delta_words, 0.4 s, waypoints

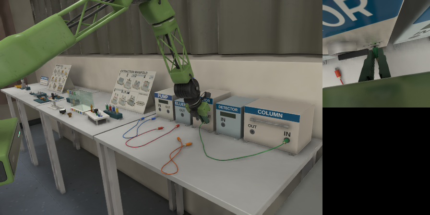R 193 440 1160, 40 83 38, 69 0 -73, 12. Base. Camera 489, -2 28 96, 100 8 0

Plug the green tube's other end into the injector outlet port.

R right 13 away 11 tipaway 1 tipright 1 close 12 B500500500
